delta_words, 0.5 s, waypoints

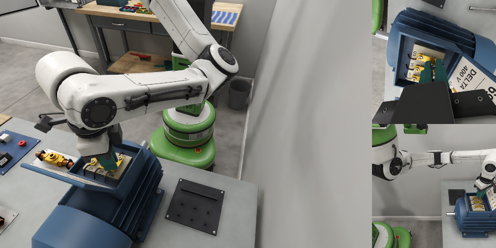R -178 391 257, 0 100 0, 20 0 -98, 9. Base. Camera 664, 0 71 70, 100 0 0

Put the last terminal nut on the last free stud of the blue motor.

R right 1 down 6 away 1 tipaway 0 close 9 B500500500
